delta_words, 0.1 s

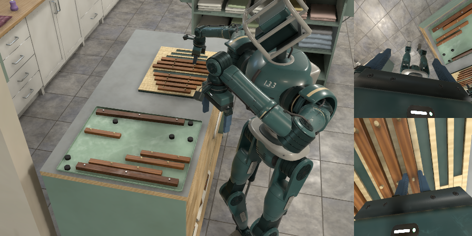R 89 1261 2082, -14 98 16, 23 -12 97, 25. L 116 850 1043, 0 100 0, -50 0 87, 110. Base. Camera 1297, -1 63 78, 100 1 0

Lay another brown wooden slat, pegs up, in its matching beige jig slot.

R right 3 down 3 tipnear 5 tipleft 1 close 25 L right 0 B500500500
